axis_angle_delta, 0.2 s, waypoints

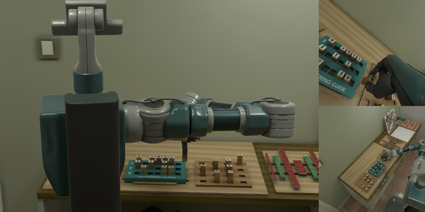R 415 -340 118, 1 -1 -100, 97 -24 1, 5, tips 15 32 124, 16 60 125, 7 45 62, -10 43 56, -22 41 51. Base. Camera -1240 45 830, 94 -17 -31, -17 -98 0

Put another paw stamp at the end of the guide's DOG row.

position: 0.2 2.2 -1.1; rotation: 0.64 0.34 0.69 0.8; gripper: 0.0; thumb: 0.2 1.3 -0.4; index: 0.1 -1.2 -0.4; middle: 0.0 0.0 0.0; ring: 0.0 0.0 0.0; little: 0.0 0.0 0.0
base: 0.0 0.0 0.0
